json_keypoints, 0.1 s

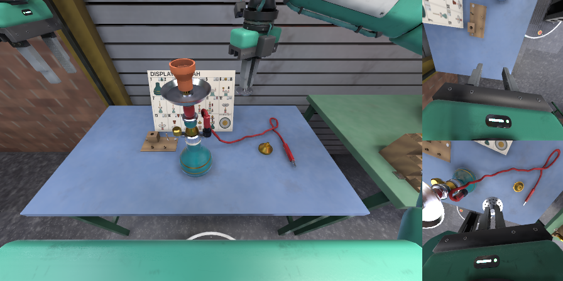R 520 -99 356, 0 1 -100, 50 -87 -1, 11. L 479 359 400, 0 -1 -100, -100 1 0, 46. Base. Head 0 48. Camera 133 1 542, 67 0 -75, 0 -100 0
{"right": {"points": [519.8, -99.8, 475.9, 512.0, -85.7, 356.0, 527.2, -112.2, 355.8]}, "left": {"points": [479.4, 360.8, 519.7, 446.3, 359.6, 399.6, 512.6, 359.1, 399.7]}, "base": [0.0, 0.0, 0.000], "head": [0.000, 0.838]}

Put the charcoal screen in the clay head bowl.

{"right": {"points": [514.2, -83.9, 525.1, 509.0, -74.4, 405.2, 518.9, -91.8, 405.0]}, "left": {"points": [479.3, 360.6, 519.8, 446.2, 359.5, 399.8, 512.5, 359.0, 399.9]}}
